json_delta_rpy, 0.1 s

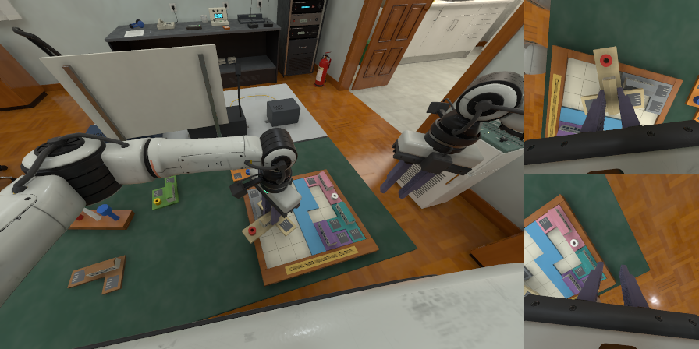R 349 -410 948, 0 0 -100, -54 -84 0, 34. L 367 -77 869, -1 1 -100, 88 48 0, 23. Base. Camera 145 -13 1342, 62 -11 -77, -17 -99 0

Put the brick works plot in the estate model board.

{"left": {"position": {"x": 0.0, "y": -12.8, "z": -3.0}, "rotation": {"roll": -0.1, "pitch": 0.0, "yaw": -6.2}, "grip": 0.00}}
